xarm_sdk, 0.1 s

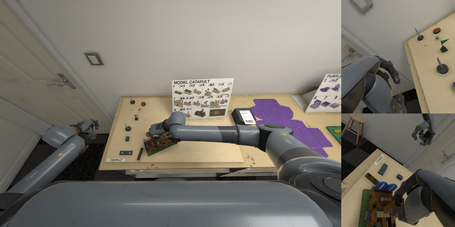R 381 81 131, -2 5 -100, 11 99 5, 0, tips 15 36 123, 24 57 125, 6 45 64, -14 42 57. L 393 421 184, 0 0 -100, -96 -26 0, 10, tips 17 -28 108, 26 -65 109, 6 -44 75, -13 -40 66. Base. Head 0 56. Camera 121 0 774, 56 0 -83, 0 -100 0
right.set_servo_cartesian([381.0, 81.5, 130.8, 177.3, -1.2, 173.9])
right.set_gripper_position(0)
right.move_thumb(15.2, 35.8, 123.0)
right.move_index(24.4, 57.2, 124.8)
right.move_middle(5.6, 44.8, 63.9)
right.move_ring(-13.5, 42.4, 56.8)
left.set_servo_cartesian([393.2, 420.9, 183.5, 179.9, 0.1, -74.7])
left.set_gripper_position(92)
left.move_thumb(17.2, -27.5, 107.9)
left.move_index(25.6, -65.2, 108.8)
left.move_middle(5.6, -43.6, 75.1)
left.move_ring(-13.1, -40.4, 66.2)
base.move(0.0, 0.0, 0.0)
head.move(-0.1, 55.9)

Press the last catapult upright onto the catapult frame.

right.set_servo_cartesian([360.6, 89.0, 126.4, 176.8, -1.7, 176.6])
right.move_thumb(22.0, 57.6, 114.7)
right.move_index(22.4, 35.3, 114.6)
right.move_middle(5.6, 44.8, 63.8)
right.move_ring(-13.4, 42.5, 56.7)
left.set_servo_cartesian([393.3, 421.2, 183.6, 179.9, 0.1, -74.7])
left.set_gripper_position(94)
left.move_thumb(17.2, -26.9, 107.9)
left.move_index(25.8, -65.3, 108.8)
left.move_middle(5.6, -43.4, 74.4)
left.move_ring(-13.2, -40.7, 66.6)
